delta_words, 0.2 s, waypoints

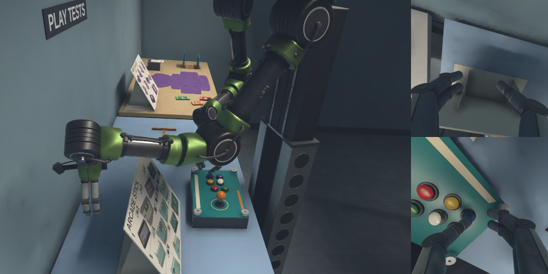R 66 723 1112, -14 99 10, -81 -17 56, 26, tips 0 -22 145, 12 22 147, -12 21 147. L -256 568 676, 0 100 1, -23 -1 97, 59, tips 0 39 145, 12 -38 146, -12 -37 146. Base. Camera 820, 4 46 89, 100 -8 0

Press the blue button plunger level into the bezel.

R down 5 near 4 tipaway 0 open 1t500499500i500500500m500500500 L right 0 open 1t500500500i500500500m500500500 B500500500
